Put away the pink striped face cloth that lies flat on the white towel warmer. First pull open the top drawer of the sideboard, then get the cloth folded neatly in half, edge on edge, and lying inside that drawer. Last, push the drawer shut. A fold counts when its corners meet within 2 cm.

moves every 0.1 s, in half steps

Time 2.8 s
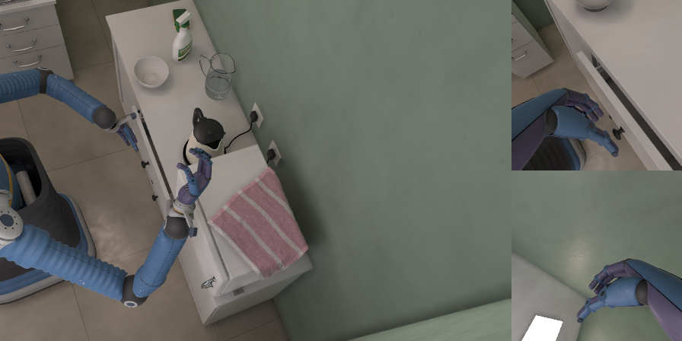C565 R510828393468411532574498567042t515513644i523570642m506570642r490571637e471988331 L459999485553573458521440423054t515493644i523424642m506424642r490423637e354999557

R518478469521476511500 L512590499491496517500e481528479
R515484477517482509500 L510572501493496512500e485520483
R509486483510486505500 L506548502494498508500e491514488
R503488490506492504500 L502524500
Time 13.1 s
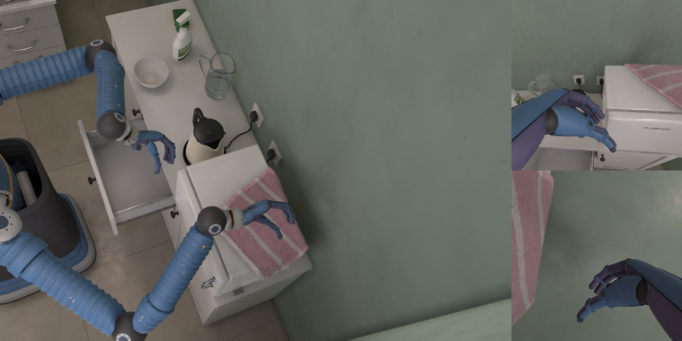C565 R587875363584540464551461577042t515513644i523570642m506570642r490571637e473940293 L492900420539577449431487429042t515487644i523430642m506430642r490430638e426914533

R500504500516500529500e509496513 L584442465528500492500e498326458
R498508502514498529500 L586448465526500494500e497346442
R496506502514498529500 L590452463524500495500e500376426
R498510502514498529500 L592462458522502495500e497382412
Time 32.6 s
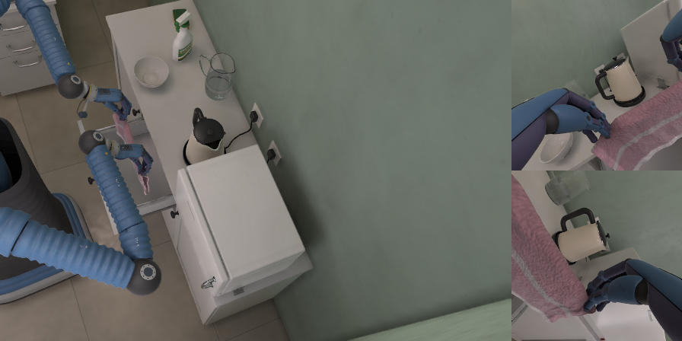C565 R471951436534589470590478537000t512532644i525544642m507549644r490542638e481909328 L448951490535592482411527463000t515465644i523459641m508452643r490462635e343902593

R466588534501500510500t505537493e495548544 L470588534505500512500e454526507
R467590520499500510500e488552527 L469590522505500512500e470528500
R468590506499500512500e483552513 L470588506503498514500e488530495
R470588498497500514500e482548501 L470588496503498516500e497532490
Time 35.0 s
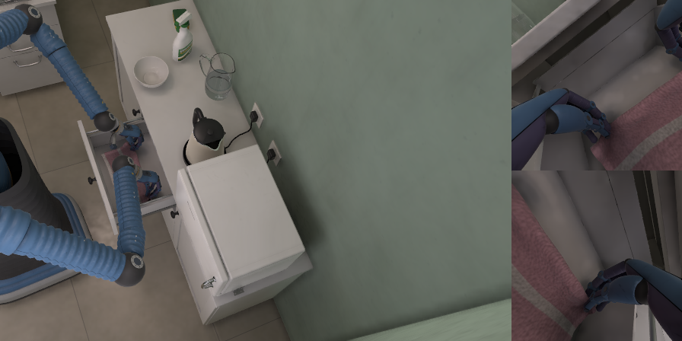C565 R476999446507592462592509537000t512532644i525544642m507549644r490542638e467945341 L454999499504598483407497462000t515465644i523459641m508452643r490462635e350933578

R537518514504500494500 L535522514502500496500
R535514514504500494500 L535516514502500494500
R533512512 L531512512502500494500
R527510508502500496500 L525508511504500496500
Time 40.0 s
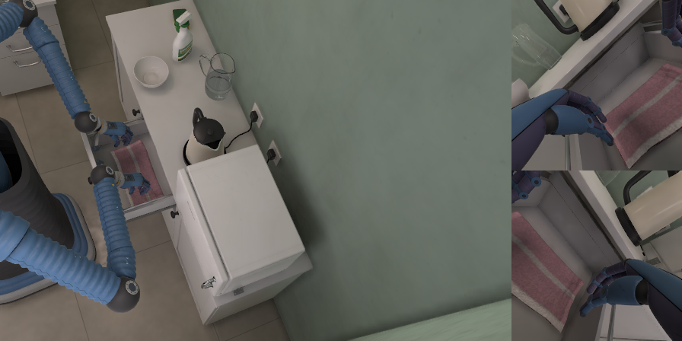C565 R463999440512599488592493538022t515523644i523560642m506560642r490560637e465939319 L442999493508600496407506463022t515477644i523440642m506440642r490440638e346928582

R502460500506500496500 L482466497501506490500
R506434500510500491500e509476485 L470444494501512484500e465480522
R510414501513498487500e511468481 L461430490503518478500e454472527
R516398497515498485500e510462471 L455424485500522474500e444474527
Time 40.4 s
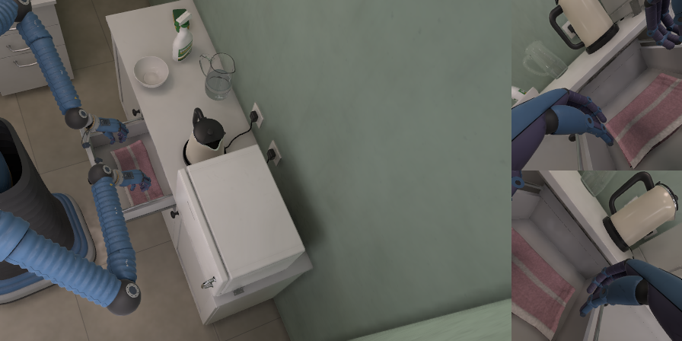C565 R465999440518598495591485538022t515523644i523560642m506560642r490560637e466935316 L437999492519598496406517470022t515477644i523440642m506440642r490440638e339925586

R519392489517498483500t500498500i500502500m500502500r500502500e506458462 L451424479498524472500e433478526
R522398471517498483500t500495500i500505500m500506500r500506500e499452442 L444432473498524472500e427484522
R527404452517498483500t500492500i500508500m500509500r500509500e487446423 L436442472496524472500e421488519
R530422438515498483500t500490500i500510500m500510500r500510500e479444409 L426456472496526472500e411492517
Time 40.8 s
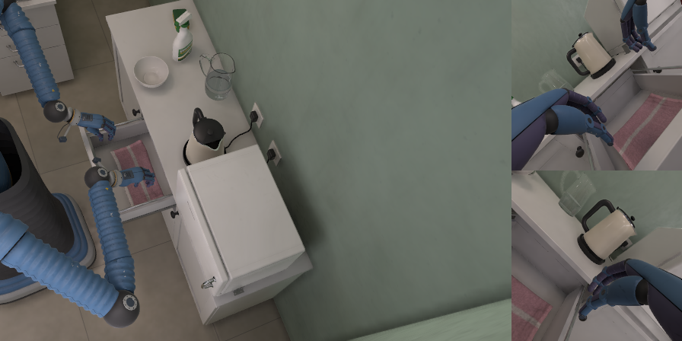C565 R470984435530595507588470536033t515518644i523565642m506566642r490566637e465924304 L427995487537592490408536486022t515477644i523440642m506440642r490440638e325921591

R528440434515498485500t500489499i500511500m500510500r500510500e473446411 L414470475496528472500e399492512
R521458447511498489500t500489499i500510500m500510500r500510500 L403488480498528474500e388492511
R514470465506500494500 L395506488501528478500e384488505
R505484484 L396530500503528482500e388484503
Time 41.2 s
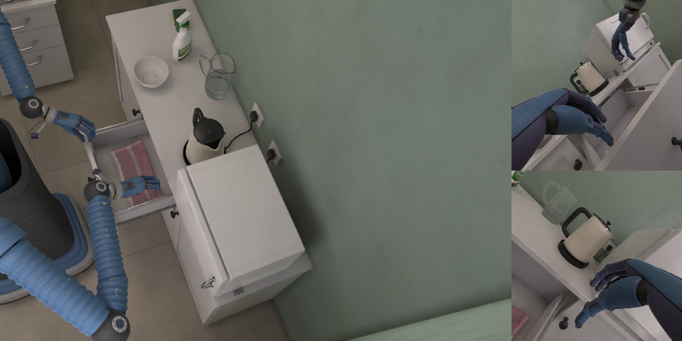C565 R475974425537592515585460535058t515505644i523578642m506578642r490579637e460915289 L408991482550584481415552504022t515477644i523440642m506440642r490440638e302919594

R502494496502500498500 L402548508505530484500e402482498
L424570509507532488500e432492496
L450584505507534490500e468506494
R500498498 L484590499508534492500e506524492
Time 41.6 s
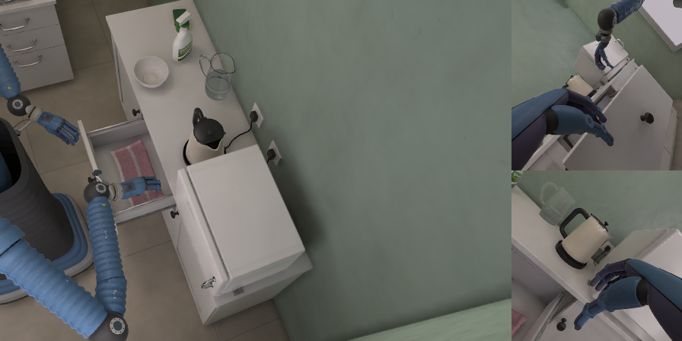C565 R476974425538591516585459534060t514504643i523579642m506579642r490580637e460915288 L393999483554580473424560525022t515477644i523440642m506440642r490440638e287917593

L510586493508532492500e535536490
L528570494508526494500
R498498498 L534550498506518496500
L536526506502510498500
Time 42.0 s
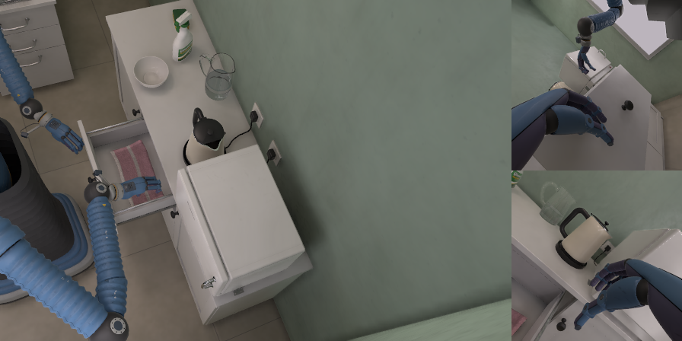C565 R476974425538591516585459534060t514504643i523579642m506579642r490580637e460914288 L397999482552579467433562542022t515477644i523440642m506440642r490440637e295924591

L539512514
L551504521r499498500
R498498500 L564500524
L578500531e550500501
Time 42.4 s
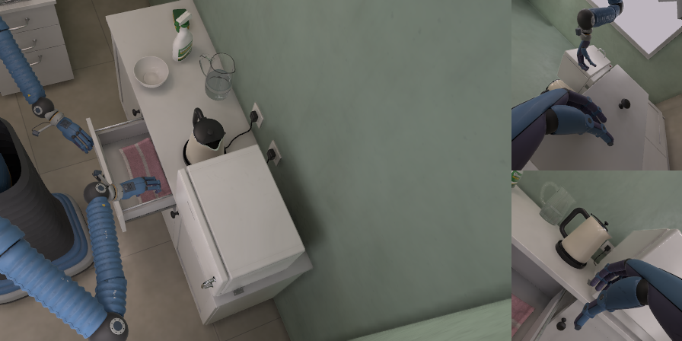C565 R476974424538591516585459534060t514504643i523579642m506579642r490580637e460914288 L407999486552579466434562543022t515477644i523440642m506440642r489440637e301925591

L588498537e558498501
L594496538r500498501e560496500
L592498537e560498498
R498496498 L590496537e562498496
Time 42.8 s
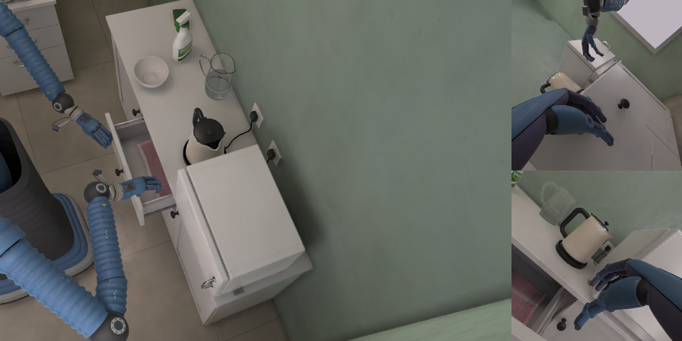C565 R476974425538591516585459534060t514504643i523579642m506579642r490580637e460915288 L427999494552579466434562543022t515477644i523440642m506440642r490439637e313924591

L590498537e566496496
L590498539e570492494
L590498537e572492492
L580496533e568488492
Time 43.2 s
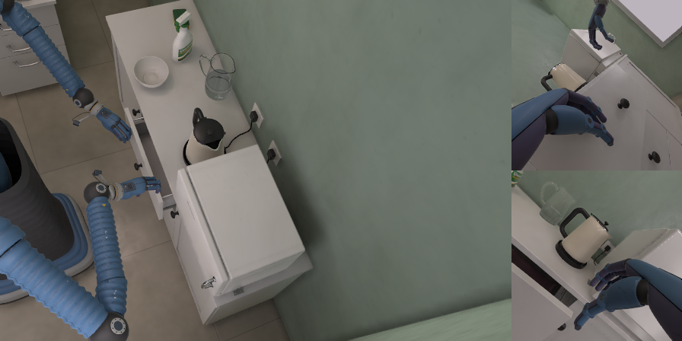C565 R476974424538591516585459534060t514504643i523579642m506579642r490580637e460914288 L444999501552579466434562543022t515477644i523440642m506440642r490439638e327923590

L568498528r499499500
L549498521r499500500
L533496514r500501500
L525494511
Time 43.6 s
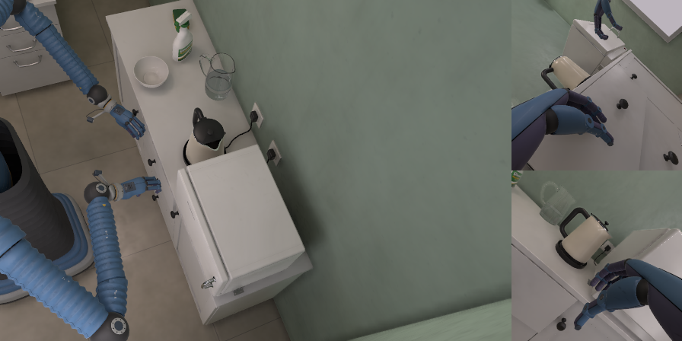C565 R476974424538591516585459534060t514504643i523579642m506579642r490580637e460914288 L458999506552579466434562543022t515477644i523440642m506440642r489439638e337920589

L523498511
L523498509
L521496509
hold
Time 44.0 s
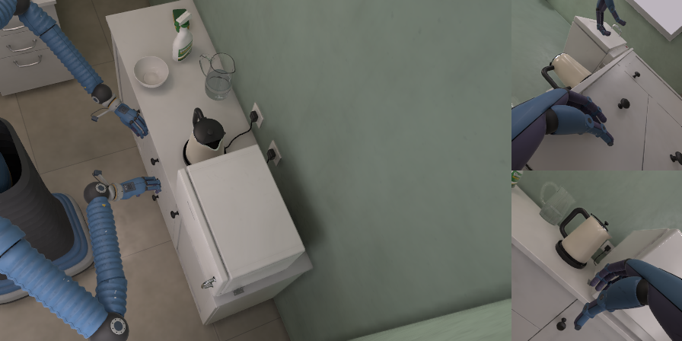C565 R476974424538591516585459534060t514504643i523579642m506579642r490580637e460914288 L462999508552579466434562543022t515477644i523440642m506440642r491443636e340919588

Lr499495501
Lr498494502
Lr498493502
Lr498492502
Lr498491503
Lr497490503
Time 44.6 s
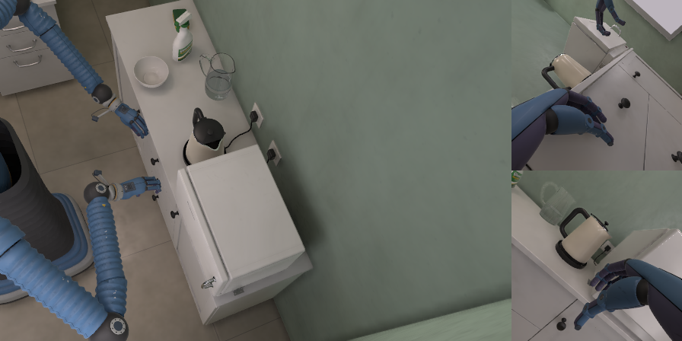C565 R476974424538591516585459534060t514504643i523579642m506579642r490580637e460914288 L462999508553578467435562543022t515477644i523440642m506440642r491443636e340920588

R500498502 Lr497490503
Lr497489503
Lr496489503
Lr496489503
Lr495488503
hold
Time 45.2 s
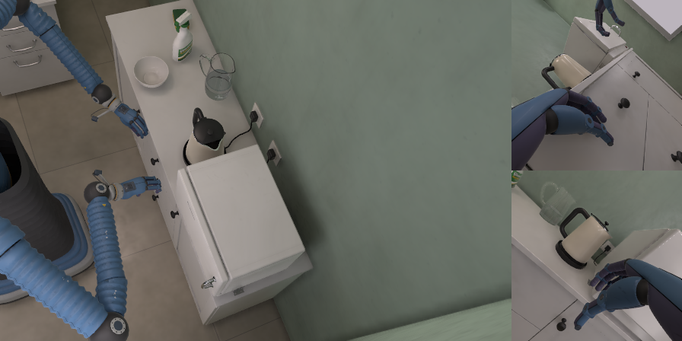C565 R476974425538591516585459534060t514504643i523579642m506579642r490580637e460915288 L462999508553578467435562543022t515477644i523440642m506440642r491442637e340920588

L504492504t500504500i500496500m500496500r494483503
L496488500t500508500i500493500m500493500r494478502
L480478493t500511499i500490500m500490500r494476502
L461466484t500511499i500490500m500490500r495475501e465492512
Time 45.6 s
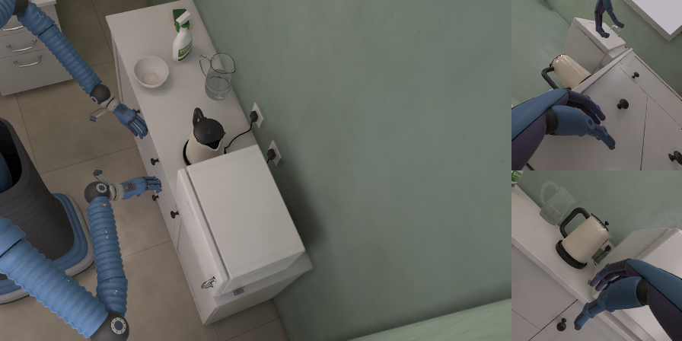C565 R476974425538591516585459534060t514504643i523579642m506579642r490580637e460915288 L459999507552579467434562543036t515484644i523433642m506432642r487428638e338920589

L442462475t500511499i500490500m500489500r495477499e449494515
L428456470t500510499i500492500m500492500r500485498e435496516
L422462469r505504499e433498514
R498496500 L432464472r506512500e442498509
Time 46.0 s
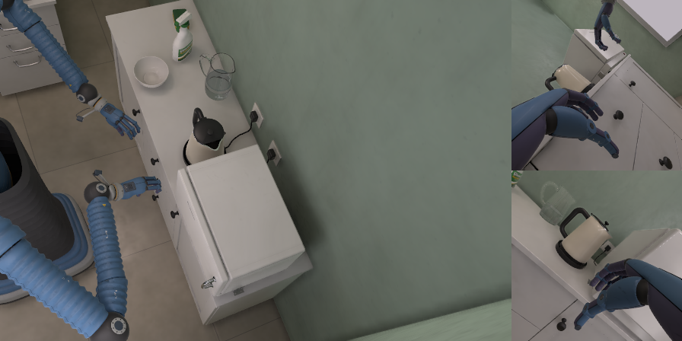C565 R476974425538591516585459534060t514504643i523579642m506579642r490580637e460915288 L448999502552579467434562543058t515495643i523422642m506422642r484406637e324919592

L447472477r504512500e458498506
L465480484e474498504
L479488489e488498503
R500496498
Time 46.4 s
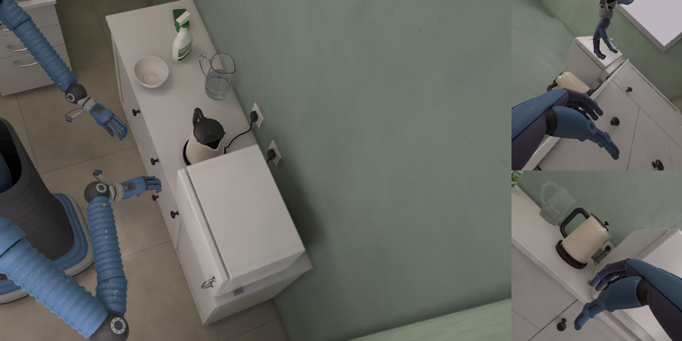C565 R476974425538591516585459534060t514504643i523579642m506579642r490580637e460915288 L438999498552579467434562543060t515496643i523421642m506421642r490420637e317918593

hold
L498498500
hold
hold
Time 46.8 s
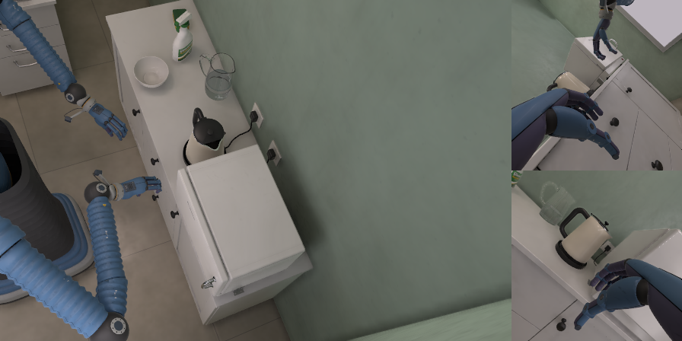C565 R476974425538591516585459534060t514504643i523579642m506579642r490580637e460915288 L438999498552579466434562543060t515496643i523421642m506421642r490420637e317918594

R498498500
hold
hold
hold
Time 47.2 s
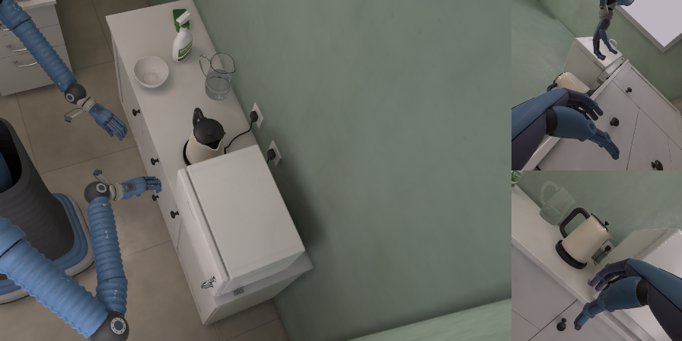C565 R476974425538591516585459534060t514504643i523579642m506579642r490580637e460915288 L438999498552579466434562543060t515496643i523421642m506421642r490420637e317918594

hold
hold
hold
hold
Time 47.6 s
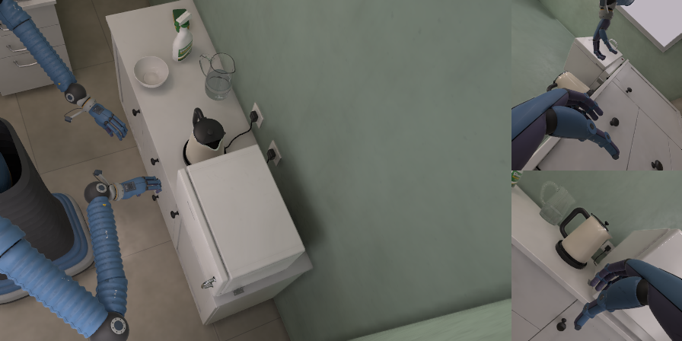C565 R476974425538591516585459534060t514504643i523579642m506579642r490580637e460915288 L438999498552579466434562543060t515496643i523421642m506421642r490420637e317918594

done
